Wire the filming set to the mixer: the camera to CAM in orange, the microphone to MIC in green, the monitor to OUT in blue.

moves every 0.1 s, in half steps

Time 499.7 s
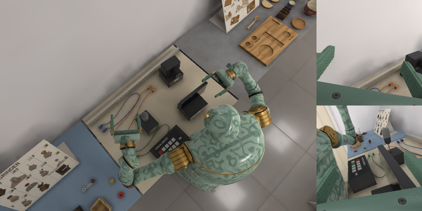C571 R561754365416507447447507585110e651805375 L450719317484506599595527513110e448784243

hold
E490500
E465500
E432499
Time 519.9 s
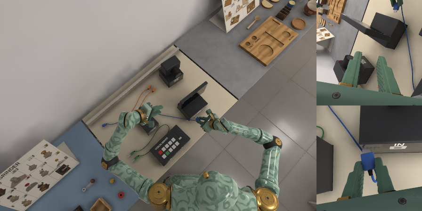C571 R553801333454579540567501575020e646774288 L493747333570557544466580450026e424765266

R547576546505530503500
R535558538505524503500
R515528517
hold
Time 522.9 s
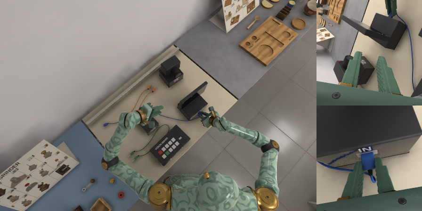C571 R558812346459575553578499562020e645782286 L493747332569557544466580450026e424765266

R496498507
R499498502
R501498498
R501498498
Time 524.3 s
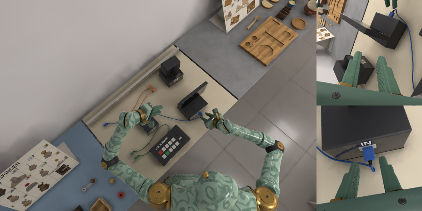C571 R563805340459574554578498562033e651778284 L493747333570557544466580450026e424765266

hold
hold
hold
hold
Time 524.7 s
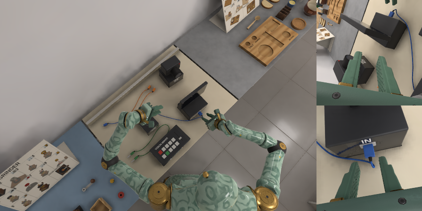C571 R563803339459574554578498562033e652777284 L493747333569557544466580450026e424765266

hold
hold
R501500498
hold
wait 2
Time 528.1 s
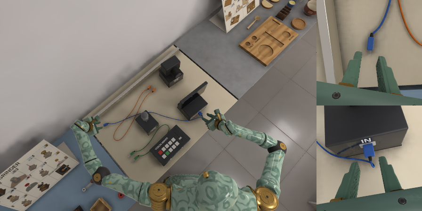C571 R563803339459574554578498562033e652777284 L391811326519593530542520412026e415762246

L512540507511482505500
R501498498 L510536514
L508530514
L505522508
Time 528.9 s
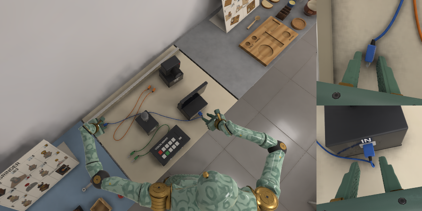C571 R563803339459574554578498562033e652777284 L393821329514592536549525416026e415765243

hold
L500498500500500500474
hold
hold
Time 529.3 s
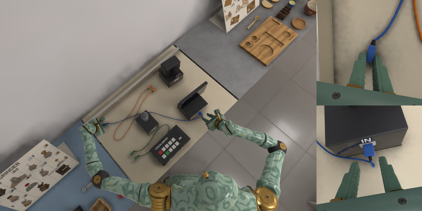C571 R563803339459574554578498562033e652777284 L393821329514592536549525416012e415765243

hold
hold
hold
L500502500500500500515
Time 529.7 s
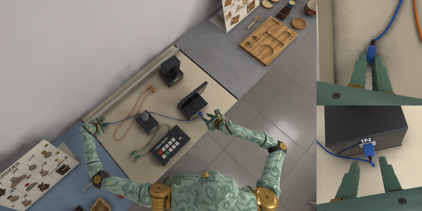C571 R563803339459574554578498562033e652777284 L393821329514592536549525416011e415765243

L500502500500500500507
hold
hold
L501502498495500497500
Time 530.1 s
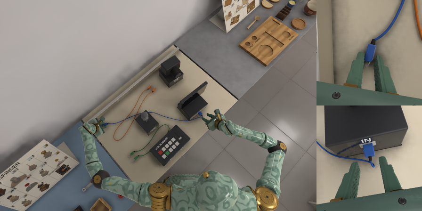C571 R563803339459574554578498562033e652777284 L393821329514592536549525416018e415765243

L499508497488500493500
L500508500486498492500
hold
hold
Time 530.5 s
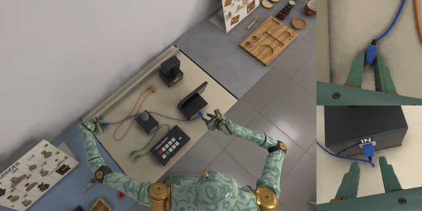C571 R563803339459574554578498562033e652777284 L393823329519594529550516415018e417767249

hold
L501498498500500500482
hold
hold
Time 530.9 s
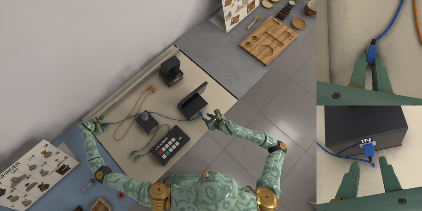C571 R563803339459574554578498562033e652777284 L393822329519594529550516415011e417767249

hold
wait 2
R464472497494498513505 L501454498
R430444494489498526500 L506410501502502501500
R420432492486498529497 L529410514507512500500
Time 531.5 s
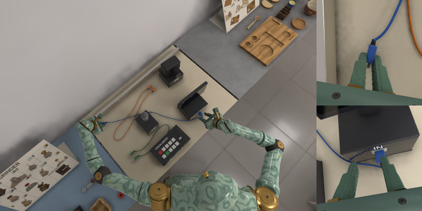C571 R558799339453572551578506563038e648777286 L393816329518594530550517415011e416764248

R423430492485496531500 L558428532515524498500
R424428493485496531500 L575438542520528498500
R425426491486496529500 L583440545520528498500
R429422489485496531500 L585440541521530497500
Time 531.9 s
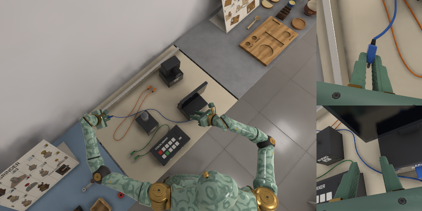C571 R539782337435564540571533562035e636777292 L409798338525589537533528410011e416762249

R432422488484496530500 L587440538523530498500
R437424487484496530500 L589440535523530498500e508510517
R440422486484496530500 L590440530523528498500
R444420488484496530500 L591442528523528498500
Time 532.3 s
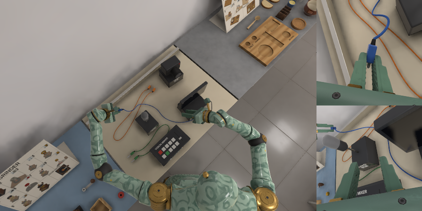C571 R524765334421553530559556559035e625776295 L428785346535582545513543411011e418763253

R449424487485494528500 L591440524523530498500
R470454491491496518500 L593442521523530498500
R490484496 L595444517522530499500
L596446513520530498500
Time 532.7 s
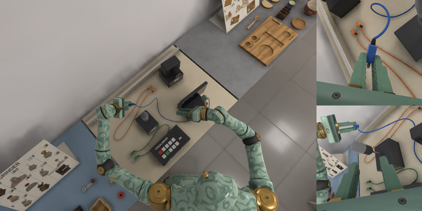C571 R517754332413544524549567555035e618775296 L448772351546574549493558419011e421764259

L597448507520530498500
R501500498 L600454499520530498500
L602460491517532499500
L604468480513534499500
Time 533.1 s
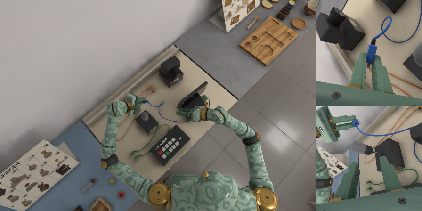C571 R517754332413544524549567555035e618775296 L471762352558567547476569432011e425764267

L605478469510534499500
L601490459509534501500e522514525
L601496452506534501500e524518527
L598502448506536501500
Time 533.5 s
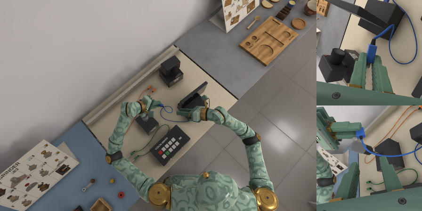C571 R517754332413544524549567555035e618775296 L491760345566565537461573443011e430767273

L590504450504534500500
L555502468503520499500
L517500487
hold
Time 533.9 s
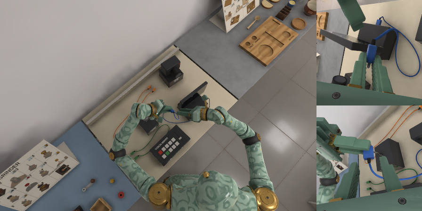C571 R517754332413544524549567556035e618775297 L506760337572564526451574454011e433768276

hold
hold
hold
hold
hold
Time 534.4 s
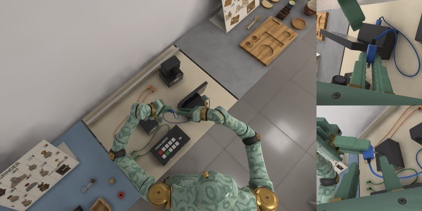C571 R517754332413544524549567555035e618775297 L506760337572564526451574454011e433769276

R479508503493504496500
R458516507485508493500
R457516508
R470514507
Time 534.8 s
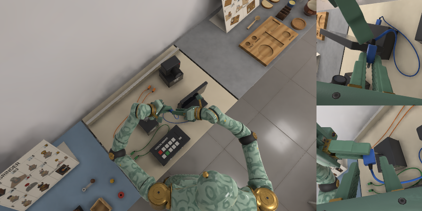C571 R510757333416548524553569549035e612773297 L506760337572564526451574454011e433768276

R481512504
R486508503
R490504501
R494500501
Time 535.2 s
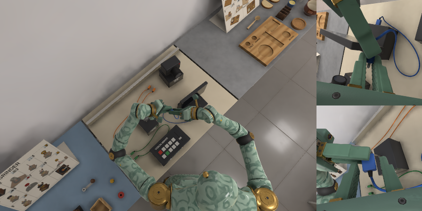C571 R507759334416548524553569549035e609773297 L506760337572564526451574454011e433769276

hold
hold
R501500498500500500465
hold
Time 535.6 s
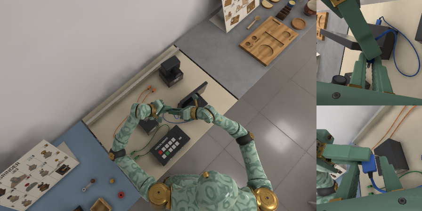C571 R506760334416548524553569549022e609773297 L506760337572564526451574454011e433769276

hold
hold
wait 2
L501498498500500500515
hold
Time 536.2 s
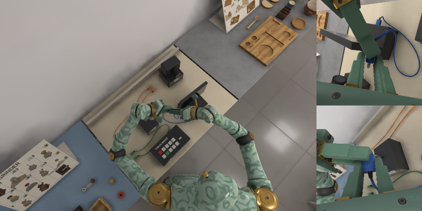C571 R506760334416548524553569549020e609774297 L506760337572564526451574454016e433769276

hold
hold
L484484492
L454458483
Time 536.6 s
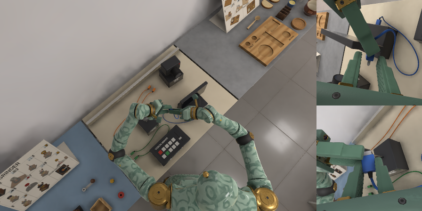C571 R507760335416548524553569549020e609773297 L503758336572564526451574454026e432768275

R521490501502500501500 L448454482
R560476507504500505500 L472476487
R592478503 L498494496
R603498494 L504498500
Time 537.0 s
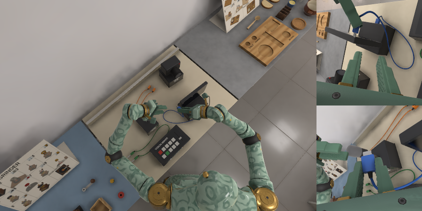C571 R518756336415546525552569550020e618774297 L498753334572564526451574454026e429764273

R601512485499496497500
R601518485496496495500
R603516489
R606506493498502496500e574512464
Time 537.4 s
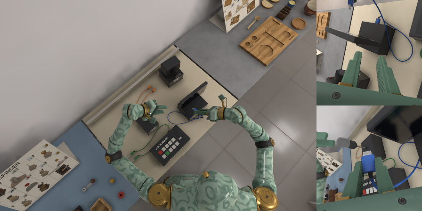C571 R541759333415547524552569550020e637778291 L498753334572564526451574454026e429764273

R581500494
R538500496
hold
hold
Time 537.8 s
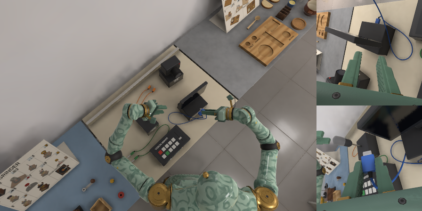C571 R551760333416549524554569549020e644779287 L498753335572564526451574454026e429764272

hold
B498500500
B491501500
B480503500
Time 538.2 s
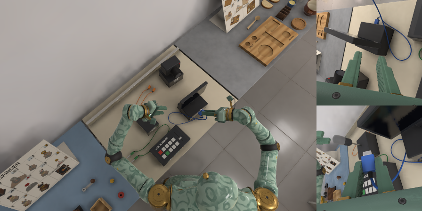C571 R551760331416549524554569549020e644779286 L498753332572564526451574454026e429764271

B467505499
B456507499
B448508499
B442508499
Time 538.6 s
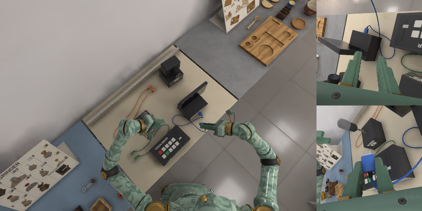C571 R548760313416549524554569549020e641779267 L495753315572564526451574454026e426764253

B439509499
B439509499
B443508499
B449508499
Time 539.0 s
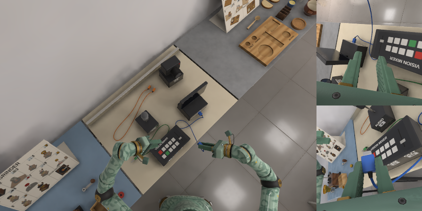C571 R543759284416549525554568549020e637779241 L490753286572564526451574454026e421764227

B457507499
B468505500
B481502500
B492501500
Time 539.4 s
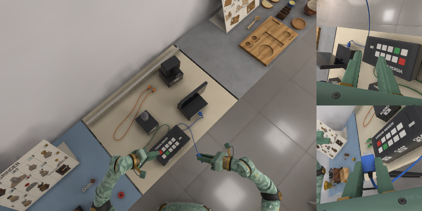C571 R541759272416549525554568549020e634779226 L488753274572564526451574454026e419764213

hold
hold
hold
hold
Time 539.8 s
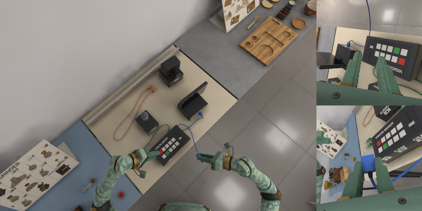C571 R541759272416549525554569549020e634779226 L488753274572564525450574454026e418764212

hold
hold
hold
hold
R493532507509504489500
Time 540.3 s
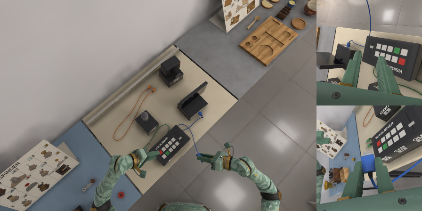C571 R541760272416549525554569549020e634779226 L488753274572564525450574454026e419764213

R488566516518506478500
R487580518520506475500
R490582517520506475500
R495582516522504476500
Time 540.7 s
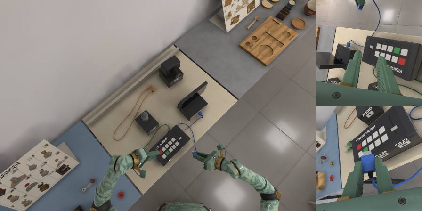C571 R539774276425557534565553554020e633781225 L488753274572564525450574454026e419764213

R498582515523502474500
R499582516523500474500
R499582516522498476500
R498580518522494476500
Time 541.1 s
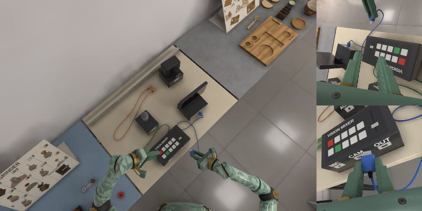C571 R538795281438563547574527562020e633785224 L488753274572564525450574454026e419764213

R497578524522492476500
R493576531523492479500
R490568531522492480500
R493540519515496488500
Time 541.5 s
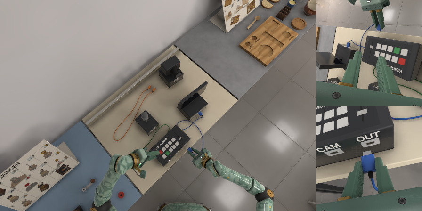C571 R537810287445565553573506568020e629790223 L488753274572564525450574454026e419764213

R497512505
hold
R501498498500500500500
R500498500
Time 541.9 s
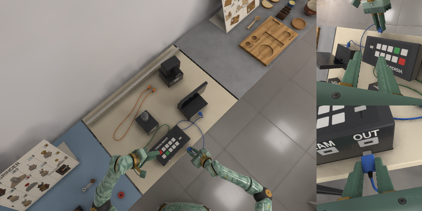C571 R536813288447564555572500569020e628790223 L488753274572564525450574454026e419764213

R499496509
R497492517499500497500
R492494516
R491498511
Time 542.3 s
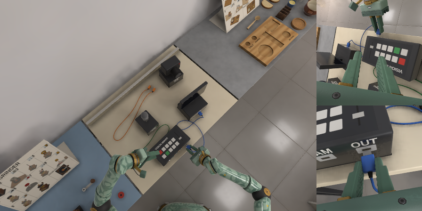C571 R535813291448565555572500569020e626789225 L488753274572564525450574454026e419764213

R492498509
R493498507
R492498505
R494498506
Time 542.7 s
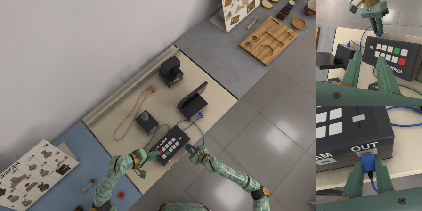C571 R534813292448566555572500569020e624789226 L488753274572564525450574454026e419764213

R494498506
hold
hold
R493498507
R491498511
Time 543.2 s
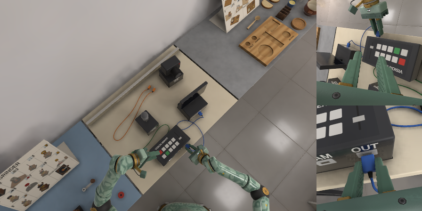C571 R534813293448566555572500569020e624788226 L488753274572564525450574454026e419764213

R488498512
R488498512
R491498511
R491498506
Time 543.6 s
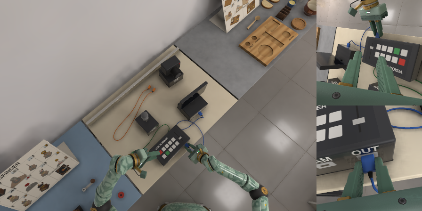C571 R533813294448566554572500569020e622788227 L488753274572564525450574454026e419764213

R496498502
R499498497
R501498494
R503498492
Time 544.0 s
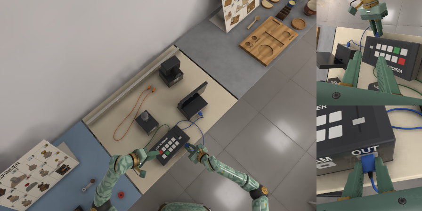C571 R533813294448565555572499569020e623789226 L488753274572564525451574454026e418764213

hold
hold
R500498496500500500514
R499498497500500500513
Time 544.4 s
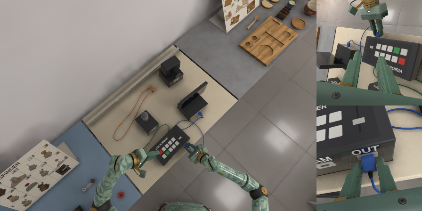C571 R533813294448565556573499569034e623789226 L488753274572564525450574454026e418764213

R505492491
R514482485
R527464472
R536454461
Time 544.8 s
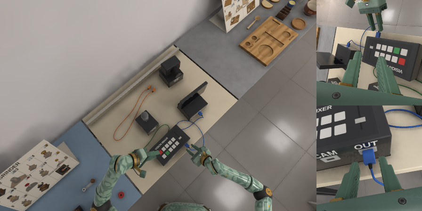C571 R537807289448565556573499569033e627787225 L488753274572564525451574454026e419764213

R526468474
R508488491
hold
hold
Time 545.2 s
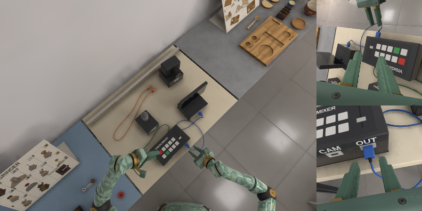C571 R539805287448565555572499569033e631785225 L488753274572564525451574454026e419764213

R501474498 L499472467500500500538
R501450498 L499446433
R499440497 L495438417
R499446497 L494448421
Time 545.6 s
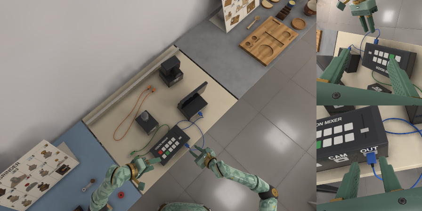C571 R539796287448565555573499569033e631781227 L487744263572564526451574454064e415760209

R500468500 L497470451500500500500
hold
R502498501
hold
